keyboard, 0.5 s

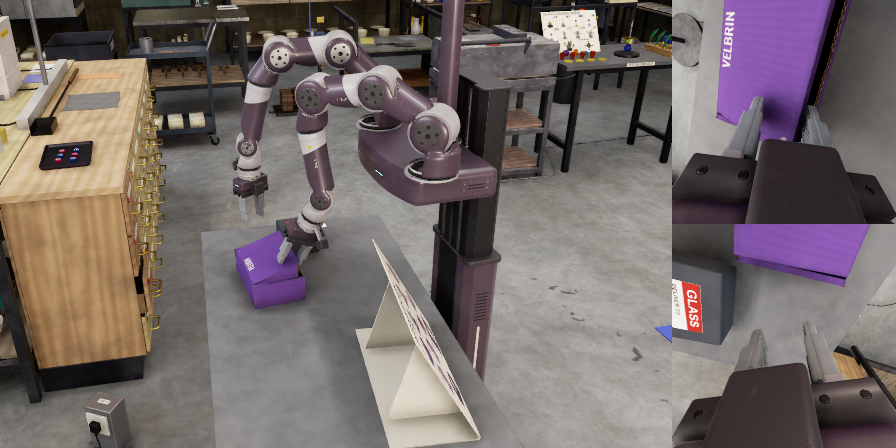R -258 875 1813, 0 100 0, -73 0 -69, 43. L -135 918 1612, -43 90 10, 86 38 35, 44. Base. Camera 1026, 0 45 89, 100 1 0

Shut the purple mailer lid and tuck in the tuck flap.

R> x1 L> d3 f18 w5 k6 l23 z16
